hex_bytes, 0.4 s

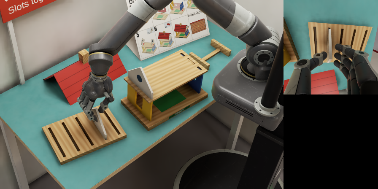R -142 1327 1195, -10 99 -5, -86 -11 -50, 21, tips 0 -23 176, 30 21 178, 0 21 178, -30 22 178. Camera 1443, 2 72 70, 100 -3 0

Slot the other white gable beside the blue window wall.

7FC7DC905800800800F4780084D8008007B08018007B08018007B0801
